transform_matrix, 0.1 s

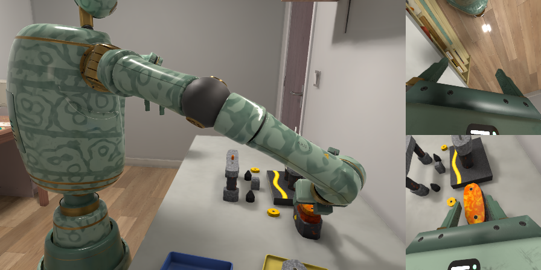R 453 -576 72, 49 59 -64, 77 -64 0, 58. L 382 219 183, 0 0 -100, -15 99 0, 110. Base. Camera -141 -972 422, 53 80 -26, 84 -55 2
right matrix: 0.409 0.770 0.490 0.453 0.492 -0.638 0.592 -0.576 0.768 -0.002 -0.640 0.072; gripper: 0.058
left matrix: -0.989 -0.148 0.003 0.382 -0.148 0.989 -0.002 0.219 -0.002 -0.003 -1.000 0.183; gripper: 0.110
base: 0.000 0.000 0.000

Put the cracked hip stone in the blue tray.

right matrix: 0.410 0.770 0.489 0.453 0.494 -0.638 0.591 -0.576 0.767 -0.001 -0.642 0.072
left matrix: -0.989 -0.148 0.003 0.382 -0.148 0.989 -0.002 0.220 -0.003 -0.003 -1.000 0.183
